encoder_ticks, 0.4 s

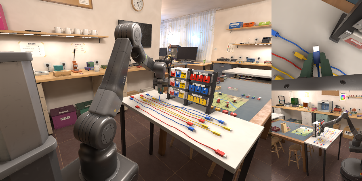R joints -8 43 69 5 45 -10, 723 38 73, 39 11 -91, 27 -96 0, 14. Torso joints 330. Base. Camera -196 -368 399, 78 55 -30, 58 -82 0
1959,2534,2830,2100,2556,1933,14,330,0,0,2048

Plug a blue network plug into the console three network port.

1996,2506,2898,1948,2525,2265,0,330,0,0,2048
